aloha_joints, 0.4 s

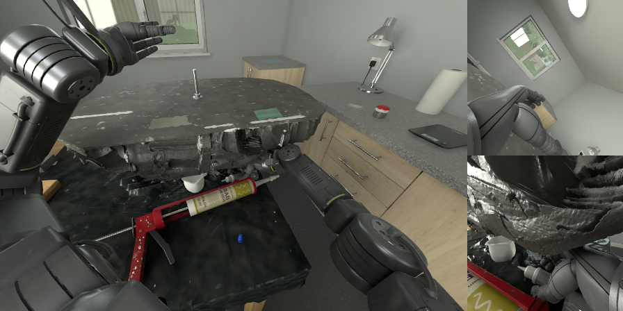R joints 74 -19 -78 26 129 -59 -27, 504 262 919, -58 42 -70, 46 88 15, 36, tips 13 15 104, 20 64 105, 5 64 105, -9 34 56, -17 33 50. L joints -4 79 56 135 48 -68 139, 424 385 1337, 90 -43 12, -43 -90 -1, 81, tips 13 10 103, 18 -89 104, 3 -89 105, -11 -90 102, -24 -88 86. Torso joints 670. Camera 128 47 1353, 68 40 -62, 51 -86 0
[-0.066, 1.377, 0.982, 2.360, 0.841, -1.183, 2.430, 1.00, 0.013, 0.010, 0.103, 0.018, -0.089, 0.104, 0.003, -0.089, 0.105, -0.011, -0.090, 0.102, -0.024, -0.088, 0.086, 1.298, -0.327, -1.354, 0.455, 2.252, -1.027, -0.473, 0.45, 0.013, 0.015, 0.104, 0.020, 0.064, 0.105, 0.005, 0.064, 0.105, -0.009, 0.034, 0.056, -0.017, 0.033, 0.050, 0.670]

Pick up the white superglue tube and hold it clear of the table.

[-0.066, 1.376, 0.982, 2.360, 0.841, -1.182, 2.430, 1.00, 0.013, 0.010, 0.103, 0.018, -0.089, 0.104, 0.003, -0.089, 0.105, -0.011, -0.090, 0.102, -0.024, -0.088, 0.086, 1.300, -0.335, -1.352, 0.439, 2.253, -1.039, -0.483, 0.35, 0.013, 0.020, 0.104, 0.020, 0.059, 0.105, 0.005, 0.059, 0.105, -0.009, 0.034, 0.056, -0.018, 0.033, 0.050, 0.670]
